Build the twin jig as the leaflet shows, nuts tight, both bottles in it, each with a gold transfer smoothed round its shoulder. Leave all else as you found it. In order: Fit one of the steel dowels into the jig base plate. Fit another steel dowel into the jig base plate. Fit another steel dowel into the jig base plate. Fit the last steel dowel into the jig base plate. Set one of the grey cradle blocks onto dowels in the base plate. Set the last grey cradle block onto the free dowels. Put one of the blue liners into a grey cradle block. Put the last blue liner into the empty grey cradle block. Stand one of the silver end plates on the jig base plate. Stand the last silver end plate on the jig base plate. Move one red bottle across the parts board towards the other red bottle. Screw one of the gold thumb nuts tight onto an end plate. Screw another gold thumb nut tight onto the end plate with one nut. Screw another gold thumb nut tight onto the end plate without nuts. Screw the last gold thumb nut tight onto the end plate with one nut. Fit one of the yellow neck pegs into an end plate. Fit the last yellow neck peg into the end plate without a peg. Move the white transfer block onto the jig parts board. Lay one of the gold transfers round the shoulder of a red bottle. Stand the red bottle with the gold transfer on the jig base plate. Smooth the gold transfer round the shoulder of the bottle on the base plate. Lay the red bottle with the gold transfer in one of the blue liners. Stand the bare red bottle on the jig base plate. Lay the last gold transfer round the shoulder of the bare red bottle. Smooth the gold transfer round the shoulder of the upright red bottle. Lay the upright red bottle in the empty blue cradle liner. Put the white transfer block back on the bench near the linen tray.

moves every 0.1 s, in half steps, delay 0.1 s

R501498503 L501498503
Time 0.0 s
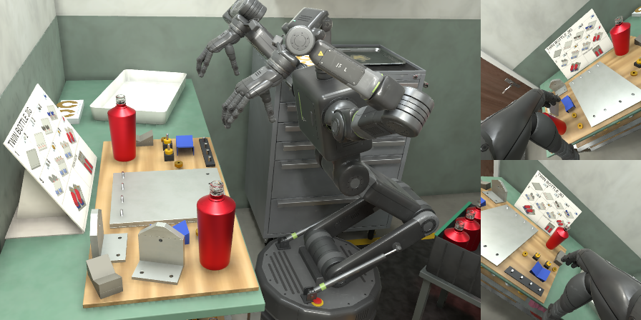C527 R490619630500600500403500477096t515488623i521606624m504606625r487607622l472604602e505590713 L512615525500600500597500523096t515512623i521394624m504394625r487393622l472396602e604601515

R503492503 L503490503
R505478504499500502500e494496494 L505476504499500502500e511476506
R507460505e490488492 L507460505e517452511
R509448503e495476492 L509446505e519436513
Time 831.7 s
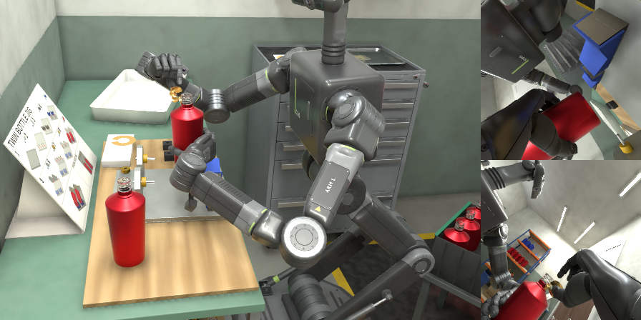C527 R464607562532542415532411468008t515531624i516563625m506544574r490540566l479539560e488654645 L473645548447509584415498447070t516500625i521415626m505415626r488414621l473412609e541657459

R502492511500492500500 L512490513500510500500
R503492510500492500500 L512490513500512500500
R503492510500494500500 L512490513500512500500
R503492510500492500500 L512490513500512500500
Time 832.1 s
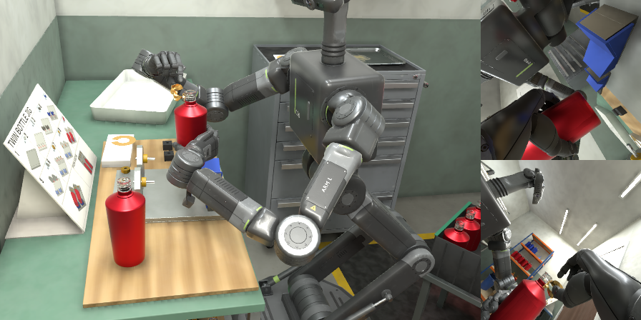C527 R464606564537542417534411469008t515531624i516563625m506544574r490540566l479539560e486652645 L476643551454509589411498454070t516500625i521415626m505415626r488414621l473412609e538657461

R505492510500492500500 L512490513500512500500
R505492510500492500500 L512490513499512502500
R504492508500494500500 L514490514499512502500
R504492508500492500500e494488500 L514490514500512500500t496444489m500516497l500502500
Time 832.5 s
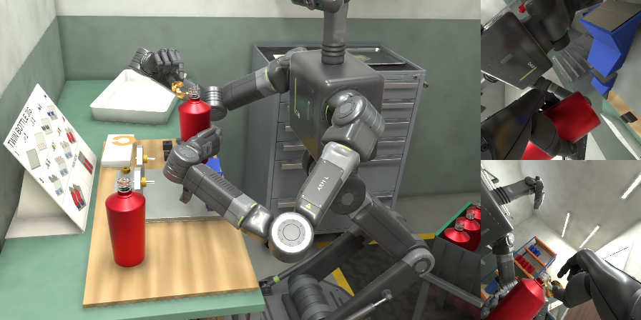C527 R465605566541542419535411471008t515531624i516563625m506544574r490540566l479539560e485651644 L478642554462509592407498463070t516500625i521415626m505415626r488414621l473412609e535657463

R505490508500492500500 L512488513500512500500
R505492508499492502500 L512490513500512500500e483504517
R506492506499492502500 L512490515500512500500e484510522
R506492506500494500500 L512492513498510499500l500503501e485510522
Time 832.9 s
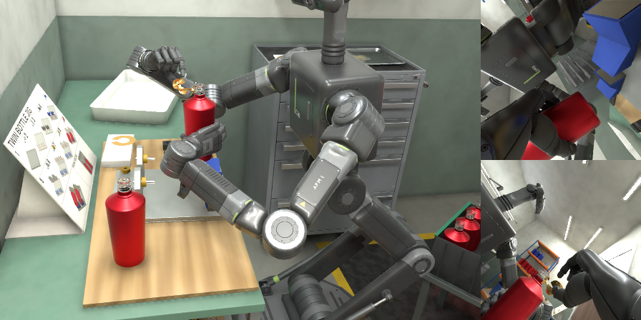C527 R465604568546542422537411474008t515531624i516563625m506544574r490540566l479539560e484649643 L481641557471509595404498471070t515500625i521415626m504415626r488414621l474412609e532657466

R505492504500494500500 L511490510499508502500
R505494504 L510492508500506500500
L505494504500504500500
hold
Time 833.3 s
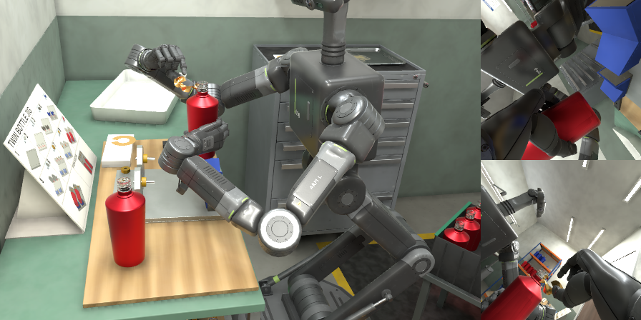C527 R466603569548542423538411475008t515531624i516563625m506544574r490540566l479539560e484648643 L482640558475509596403498476070t515500625i521415626m504415626r488414621l474412609e530658469

hold
hold
hold
hold
R503498499
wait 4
R500498500
R498498499
R496498499
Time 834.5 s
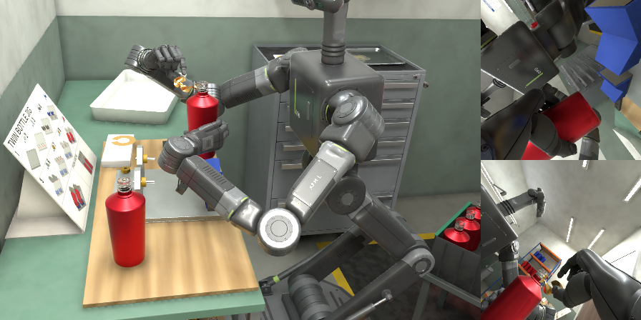C527 R465603568548542423538411475008t515531624i516563625m506544574r490540566l479539560e483648642 L482640558475509596403498476070t515500625i521415626m504415626r488414621l474412609e530658469

R494498498
R494498498
R494498498 Lt498444489l499503501
R494496498
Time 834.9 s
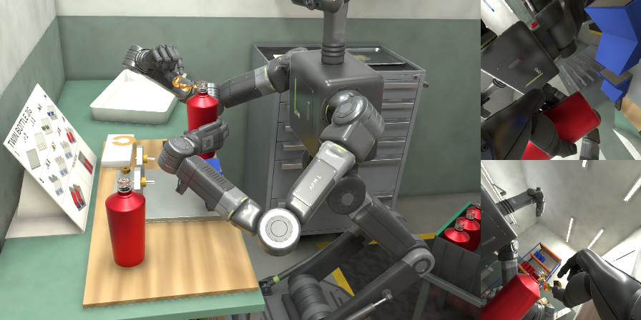C527 R464603568548542423538411475008t515531624i516563625m506544574r490540566l479539560e483647641 L482640558475509596403498476070t516500625i521415626m504415626r488414621l473412609e530658469

R494496498
R494498498
R494498498
R494498498
